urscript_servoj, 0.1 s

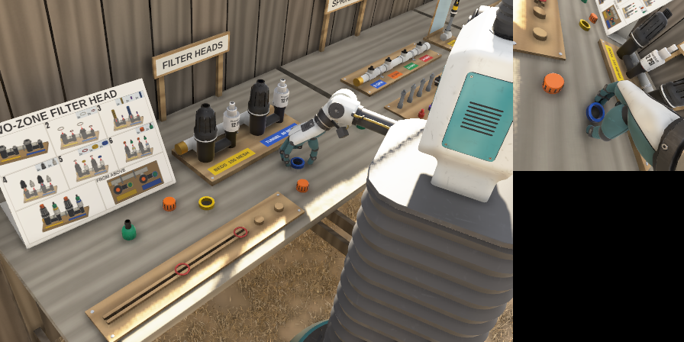R joints -6 12 103 30 -64 -33, 397 -238 16, 0 -1 -100, 85 53 0, 53, tips 15 13 125, 24 81 125, 7 80 125, -10 40 66, -22 39 59. Torso joints 460. Base. Camera 28 920 987, 30 -70 -65, -89 -45 6
servoj([-0.1021, 0.2103, 1.7906, 0.5316, -1.1247, -0.5718])
rq_move(115)
set_thumb([0.015, 0.013, 0.125])
set_index([0.024, 0.081, 0.125])
set_middle([0.007, 0.080, 0.125])
set_ring([-0.010, 0.040, 0.066])
set_little([-0.022, 0.039, 0.059])
set_torso([0.460])
set_base([0.000, 0.000, 0.0000])

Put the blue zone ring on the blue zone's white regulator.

servoj([-0.1001, 0.2086, 1.7884, 0.5303, -1.1250, -0.5726])
rq_move(131)
set_thumb([0.015, 0.019, 0.125])
set_index([0.023, 0.076, 0.125])
set_middle([0.007, 0.075, 0.125])
set_ring([-0.010, 0.040, 0.065])
set_little([-0.021, 0.039, 0.059])
set_base([0.000, 0.000, -0.0001])
